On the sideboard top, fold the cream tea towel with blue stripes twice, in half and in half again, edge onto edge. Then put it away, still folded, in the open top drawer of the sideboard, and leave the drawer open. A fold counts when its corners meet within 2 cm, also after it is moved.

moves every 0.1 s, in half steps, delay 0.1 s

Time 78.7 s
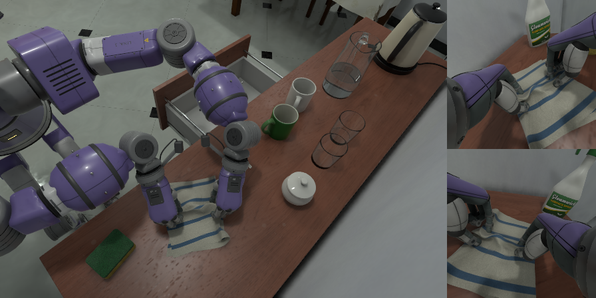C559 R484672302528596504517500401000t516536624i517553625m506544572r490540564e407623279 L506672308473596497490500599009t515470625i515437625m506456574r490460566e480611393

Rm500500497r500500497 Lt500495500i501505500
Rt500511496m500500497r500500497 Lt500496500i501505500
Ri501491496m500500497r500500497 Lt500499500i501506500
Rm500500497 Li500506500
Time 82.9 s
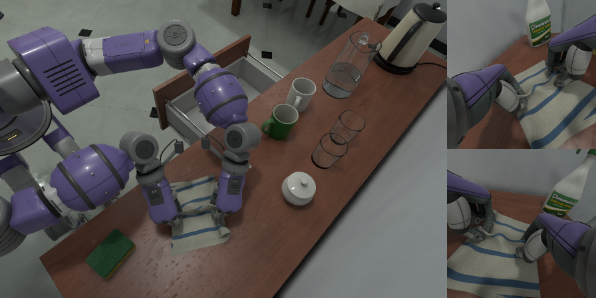C559 R484673302528596504517500401000t516537622i517554623m507544565r490541558e407624279 L507673307473596497490500599000t517463622i517444623m506456565r490458557e480611392

Rm500501501r500501500 Lt499505502i499496502m500500501r500500502
Ri499504502m500500503r500500502 Lm500500503r500501503
Rm500500504r500499503 Lt499503501m500500504r500501503
Rt499496501m500499504r500499504 Lt499503501m500500504r500501503
Rt499497501
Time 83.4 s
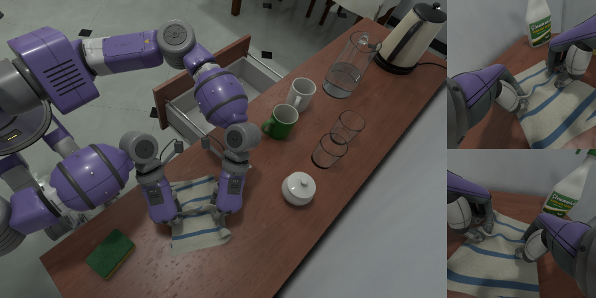C559 R484672302528596504517500401000t516535623i516555624m507544568r490541560e407623279 L507672307473596497490500599002t516465623i516441624m506456568r490459561e480611392

Rm499500503r500500503 Lm500500502r500500502
Lt499504501m500500502r500500502
hold
Rm500500501
Ri499504501r500500501 Lm500500501
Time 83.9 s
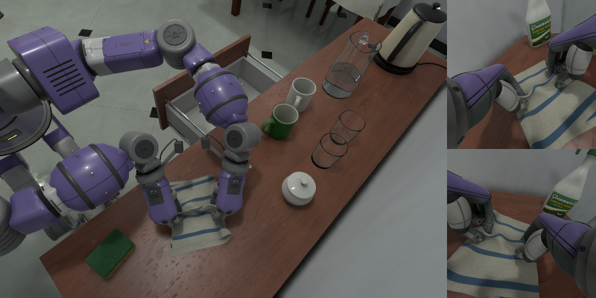C559 R484672302528596504517500401000t516535623i516556624m506544572r490541564e407623279 L507672307473596497490500599002t516465623i516441624m506456572r490459564e480611392

Rm500500501 Lr500500501
Rt499494502i499507502 Lt498507502i499495502
Rt499481503i498521504m500500501r500500501 L500504500t498519503i498482503m500500501
R500504500t499468502i498535503m500500502r500499502 Lt499532502i499468502m500500502r500501502
Rt499466500i498537500 L501504502t499533500i499467499
R502508499t500472497i500534497 Lt499529498i500473497
